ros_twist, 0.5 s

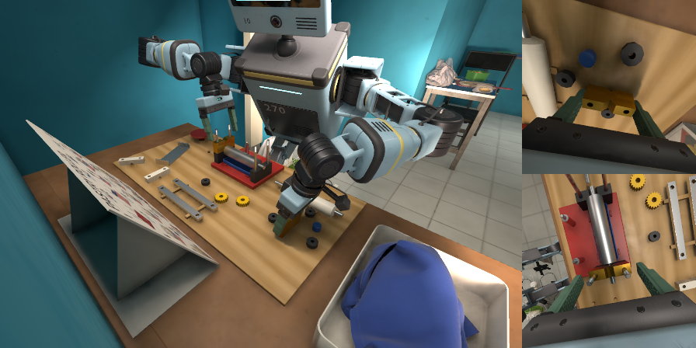R 410 -90 129, 5 26 -96, 98 -18 0, 95. L 577 239 36, -5 -25 -97, 98 -18 0, 80. Base. Camera 1002 401 470, -72 -42 -55, -51 86 2

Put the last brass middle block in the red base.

right_twist: {linear: {x: 0.003, y: -0.006, z: 0.073}, angular: {x: -0.04, y: 0.01, z: -0.08}}
right_gripper: {position: 0.095}
left_twist: {linear: {x: -0.002, y: -0.002, z: 0.076}, angular: {x: 0.00, y: 0.00, z: 0.00}}
left_gripper: {position: 0.064}
cmd_vel: {linear: {x: 0.000, y: 0.000}, angular: {z: 0.000}}
